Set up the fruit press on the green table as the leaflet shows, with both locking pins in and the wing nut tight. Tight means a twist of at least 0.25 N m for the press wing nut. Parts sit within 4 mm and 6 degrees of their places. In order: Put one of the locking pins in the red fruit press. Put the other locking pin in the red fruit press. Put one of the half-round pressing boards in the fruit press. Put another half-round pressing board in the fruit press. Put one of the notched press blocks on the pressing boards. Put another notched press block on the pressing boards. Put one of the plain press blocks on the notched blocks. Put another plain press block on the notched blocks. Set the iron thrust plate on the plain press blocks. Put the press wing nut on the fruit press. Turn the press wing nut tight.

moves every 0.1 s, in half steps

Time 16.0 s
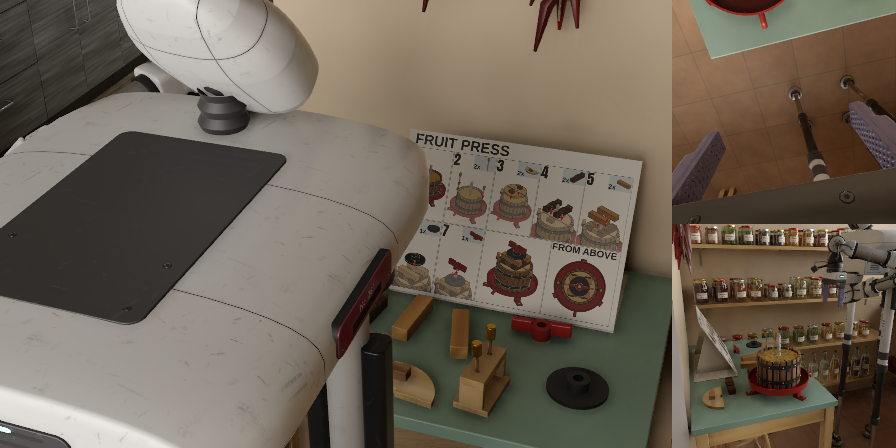C531 R452691580499600500593500464110e394659515

hold
B501501500
B502505500
B505511500
B508517500
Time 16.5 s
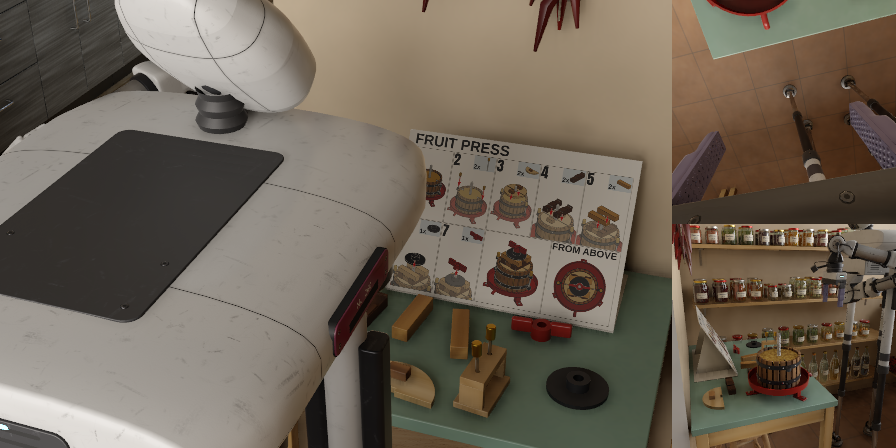C531 R450691582499600500593501464110e392659517

B510522500
B512527500
B514531500
B516535501
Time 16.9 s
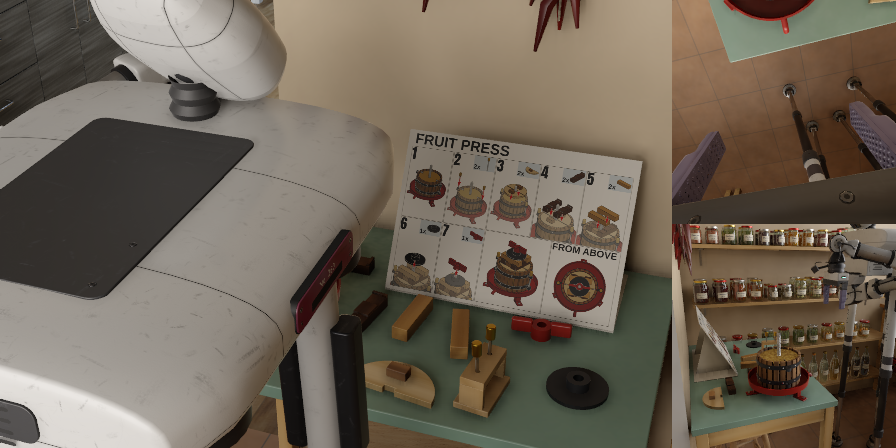C531 R443691589499600500593501464110e384659526

B517538501
B518540500
B519542500
B520543500
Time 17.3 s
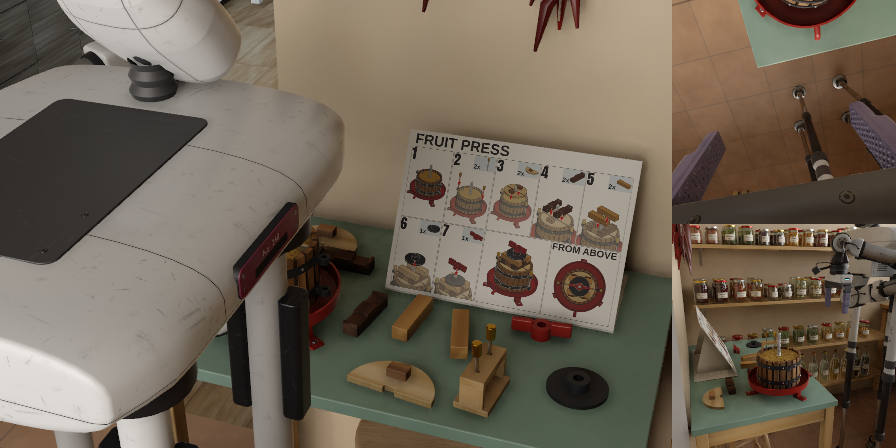C531 R429691603499600500593500464110e371659539

B520544500
B519543500
B519542501
B518540501
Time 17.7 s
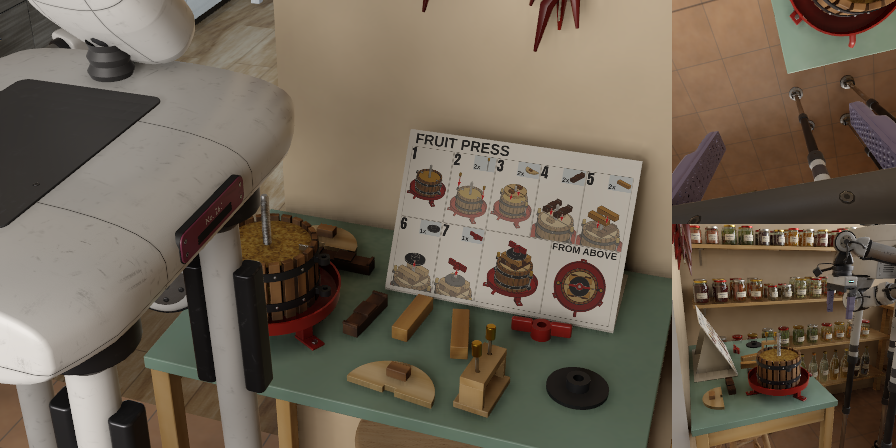C531 R414691618500600500593500464110e357659553

B517538500
B516535500
B515532500
B512527500
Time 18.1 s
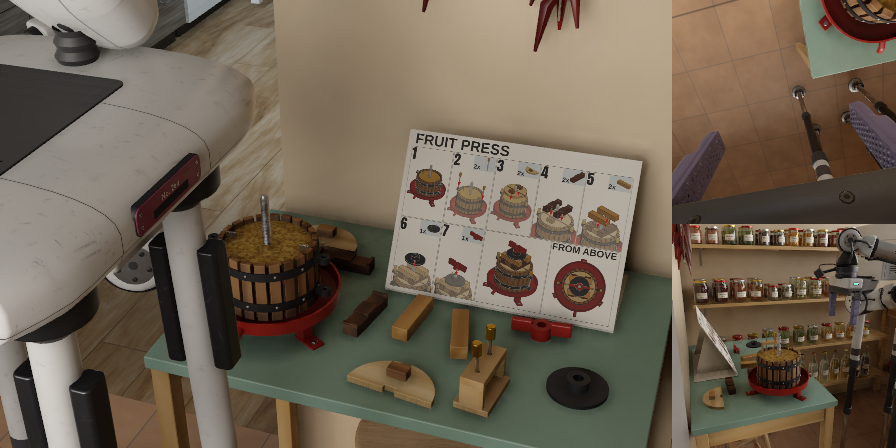C531 R402691630500600500593500464110e345659565

B510522500
B508517500
B506512500
B503506500
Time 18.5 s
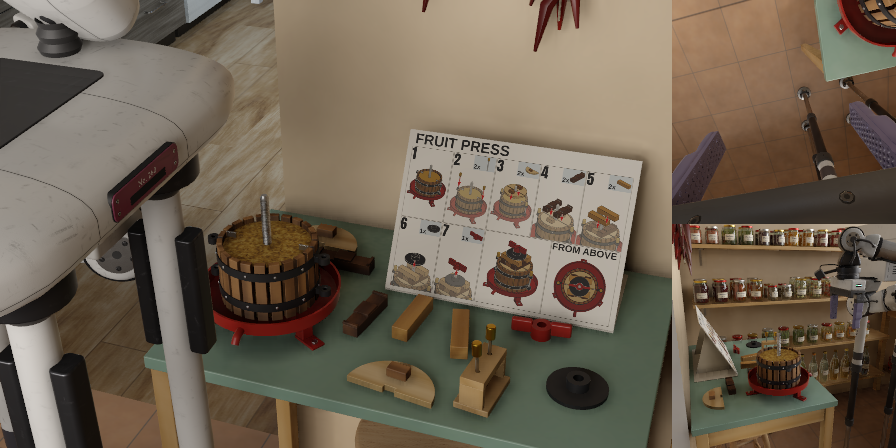C531 R396691636500600500593500464110e339659571

hold
hold
hold
hold
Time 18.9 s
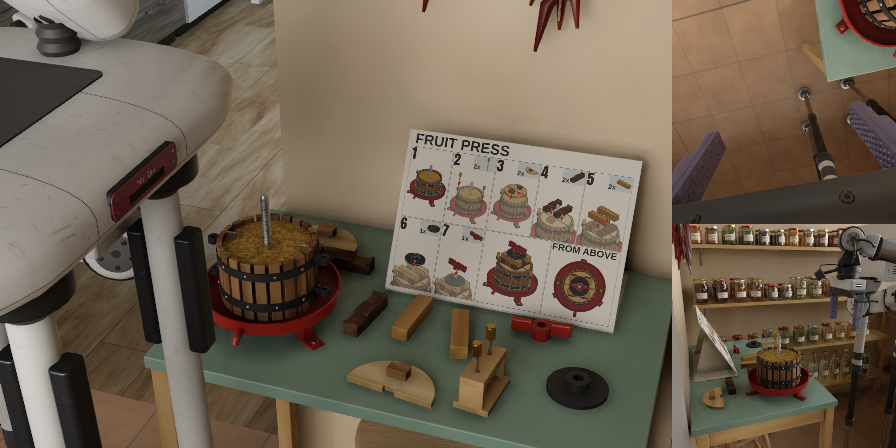C531 R396691636499600500593500464110e339659571

hold
hold
R527512519500500500460
R557524538500500500460
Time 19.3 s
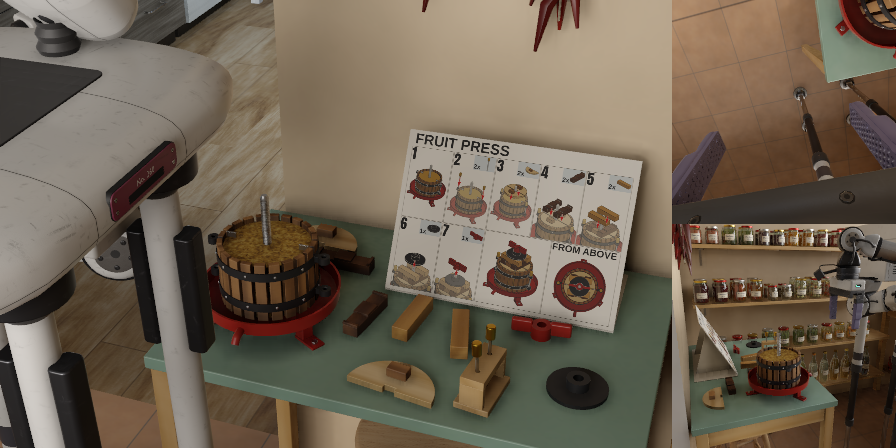C531 R398692637500600500593500464110e339658573

R586532551500500500460e526472591
R604534557500502500500e540466606
R614532555500502500460e544494629
R618530551502504499460e552512634
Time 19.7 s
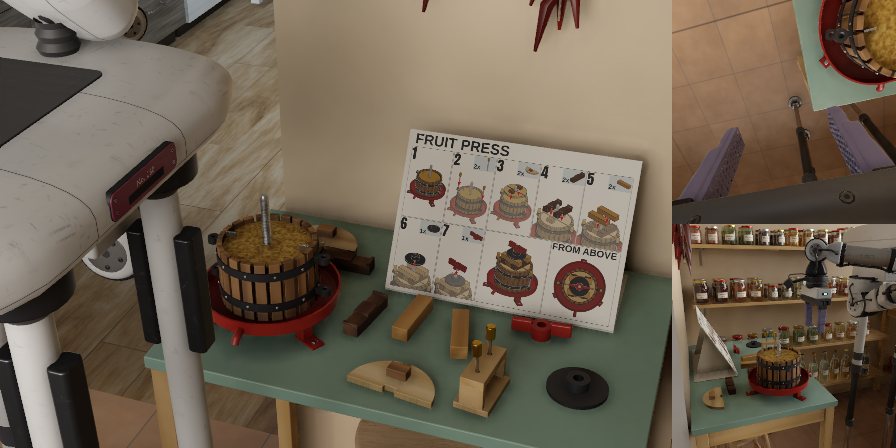C531 R419699648499600499593501463067e346654596

R625528542502504499467
R628526531502504499500e572514620
R630524516502504499500e581516612
R629524502501506497500e588502594
